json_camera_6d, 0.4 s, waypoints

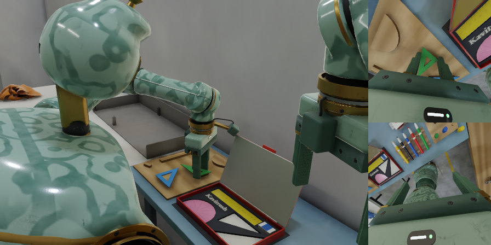R 175 95 400, 0 93 37, 27 36 -89, 110. L 47 133 938, 0 93 37, -45 33 -83, 42. Base. Camera 1369, 0 -93 -37
{"right": {"position": [0.175, 0.095, 0.400], "rotation": [0.962, -0.100, 0.253, 0.272, 0.358, -0.893], "gripper": 0.110}, "left": {"position": [0.047, 0.133, 0.938], "rotation": [0.891, 0.171, -0.422, -0.455, 0.330, -0.827], "gripper": 0.042}, "base": [0.000, 0.000, 0.000]}

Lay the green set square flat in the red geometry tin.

{"right": {"position": [0.175, 0.094, 0.400], "rotation": [0.962, -0.101, 0.252, 0.272, 0.358, -0.893], "gripper": 0.110}, "left": {"position": [0.029, 0.116, 0.903], "rotation": [0.787, 0.229, -0.573, -0.617, 0.292, -0.731], "gripper": 0.039}, "base": [0.000, 0.000, 0.000]}
